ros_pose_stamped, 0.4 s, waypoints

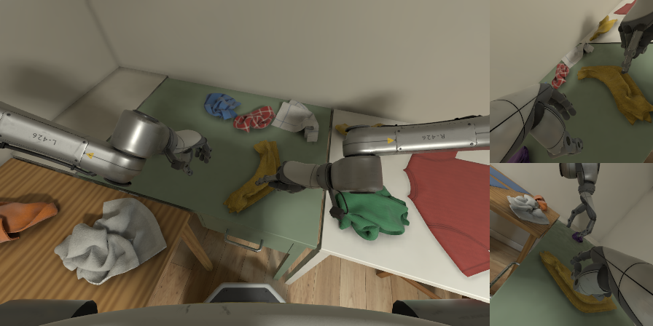R 433 -104 839, 11 21 -97, 45 86 24, 0, tips 27 86 102, 31 119 131, 5 43 70, -11 41 64. L 493 139 888, -4 3 -100, -84 53 5, 44, tips 14 -21 134, 25 -81 135, 6 -81 135, -12 -81 131. Base. Head 0 53. Camera 129 0 1389, 59 0 -80, 0 -100 0
right_pose: {position: {x: 0.4327, y: -0.1044, z: 0.8393}, orientation: {x: 0.239, y: 0.964, z: 0.116, w: 0.029}}
right_gripper: {position: 0.0000}
right_thumb: {thumb_x: 0.0273, thumb_y: 0.0857, thumb_z: 0.1017}
right_index: {index_x: 0.0307, index_y: 0.1189, index_z: 0.1314}
right_middle: {middle_x: 0.0054, middle_y: 0.0429, middle_z: 0.0702}
right_ring: {ring_x: -0.0110, ring_y: 0.0405, ring_z: 0.0637}
left_pose: {position: {x: 0.4928, y: 0.1393, z: 0.8877}, orientation: {x: 0.482, y: -0.876, z: -0.022, w: 0.008}}
left_gripper: {position: 0.0435}
left_thumb: {thumb_x: 0.0137, thumb_y: -0.0210, thumb_z: 0.1341}
left_index: {index_x: 0.0246, index_y: -0.0807, index_z: 0.1351}
left_middle: {middle_x: 0.0064, middle_y: -0.0807, middle_z: 0.1351}
left_ring: {ring_x: -0.0117, ring_y: -0.0811, ring_z: 0.1314}
base: {forward: 0.0000, left: 0.0000, turn_left: 0.000}
head: {pan: 0.000, tilt: 0.930}

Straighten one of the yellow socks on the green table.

right_pose: {position: {x: 0.3884, y: -0.1208, z: 0.8375}, orientation: {x: 0.249, y: 0.961, z: 0.117, w: 0.032}}
right_thumb: {thumb_x: 0.0271, thumb_y: 0.0853, thumb_z: 0.1023}
right_index: {index_x: 0.0306, index_y: 0.1189, index_z: 0.1314}
right_middle: {middle_x: 0.0055, middle_y: 0.0429, middle_z: 0.0690}
right_ring: {ring_x: -0.0110, ring_y: 0.0406, ring_z: 0.0636}
left_pose: {position: {x: 0.3986, y: 0.0509, z: 0.8382}, orientation: {x: 0.444, y: -0.895, z: 0.044, w: -0.022}}
left_thumb: {thumb_x: 0.0134, thumb_y: -0.0210, thumb_z: 0.1340}
left_index: {index_x: 0.0246, index_y: -0.0805, index_z: 0.1351}
left_middle: {middle_x: 0.0063, middle_y: -0.0809, middle_z: 0.1348}
left_ring: {ring_x: -0.0117, ring_y: -0.0813, ring_z: 0.1316}
base: {forward: 0.0001, left: 0.0000, turn_left: 0.000}
head: {pan: 0.001, tilt: 0.931}
